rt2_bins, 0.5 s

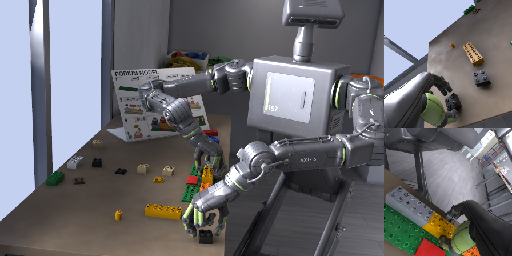R 323 -141 779, 1 1 -100, -50 87 0, 28, tips 16 25 124, 24 68 125, 6 67 124, -10 43 56, -22 42 51. L 615 44 767, 0 -1 -100, -62 78 -1, 39, tips 15 -21 124, 24 -75 125, 7 -75 125, -10 -40 65, -21 -39 59. Base. Camera 1439 547 1293, -79 -54 -27, -58 81 6

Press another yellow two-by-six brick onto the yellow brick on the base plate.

0 133 113 154 128 129 114 134 128 121 128 128 134 128 128 135 129 128 126 133 129 126 133 128 128 123 128 128 128 183 128 122 128 128 135 128 128 135 128 128 128 128 128 128 128 128 128 128
